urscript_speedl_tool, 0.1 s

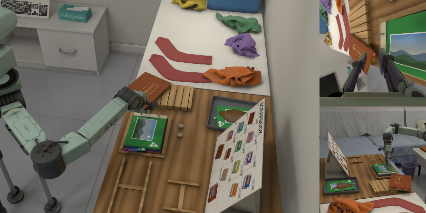R -49 1080 1186, 22 72 65, -18 69 -70, 32. Base. Camera 1191, 1 68 74, 100 -1 0

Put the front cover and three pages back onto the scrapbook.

speedl(in_tool([-0.020, 0.000, -0.024, 0.96, 0.12, 0.17]), a=5)
rq_move(187)
set_base([0.000, 0.000, 0.00])
